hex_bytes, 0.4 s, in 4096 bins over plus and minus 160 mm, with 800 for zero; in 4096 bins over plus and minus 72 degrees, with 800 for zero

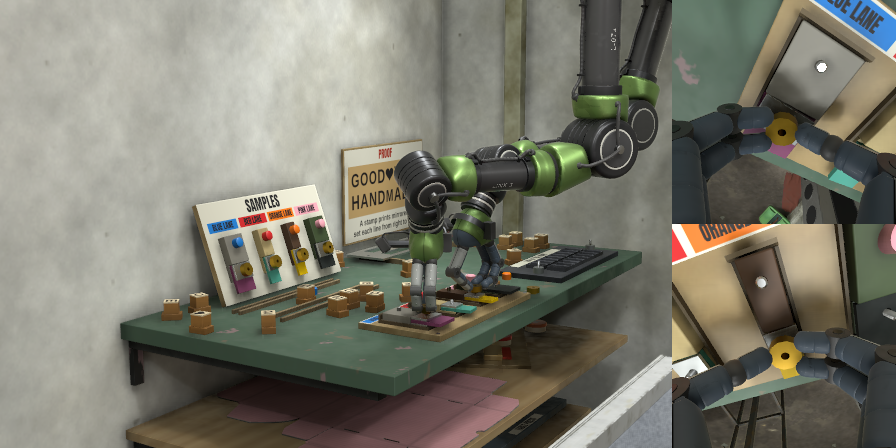R 249 398 1720, 3 100 3, 73 -5 68, 17, tips 0 -18 128, 12 16 129, -12 16 129. L 146 398 1573, -1 100 -5, 19 5 98, 17, tips 0 17 129, 12 -17 130, -12 -16 130. Base. Camera 435, 0 16 99, 100 1 0

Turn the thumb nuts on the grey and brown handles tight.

80080C7DC7F2827511D2E8007BE80E80084F81180084F8118057F87DE8107D44F5D0B80086281C8007B18108007B1810800800800
